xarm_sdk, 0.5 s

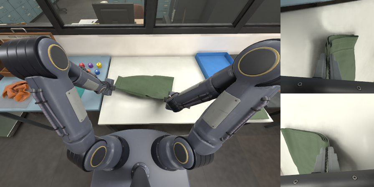R 385 -205 844, 55 -14 -82, -80 20 -57, 3. L 490 201 844, 55 -14 -82, 80 -20 57, 5. Base. Head 0 58. Camera 41 0 1474, 53 0 -85, 0 -100 0
right.set_servo_cartesian([384.8, -205.2, 844.5, -145.5, -0.3, -104.1])
right.set_gripper_position(27)
left.set_servo_cartesian([489.7, 201.2, 844.4, 145.5, 0.1, 75.5])
left.set_gripper_position(42)
base.move(0.0, 0.0, 0.0)
head.move(-0.1, 57.9)

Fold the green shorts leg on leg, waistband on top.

right.set_servo_cartesian([352.8, -196.8, 812.0, -145.0, 0.1, -104.1])
right.set_gripper_position(0)
left.set_servo_cartesian([458.3, 210.0, 812.4, 145.2, -0.2, 75.6])
left.set_gripper_position(19)
base.move(0.0, -0.1, 0.0)
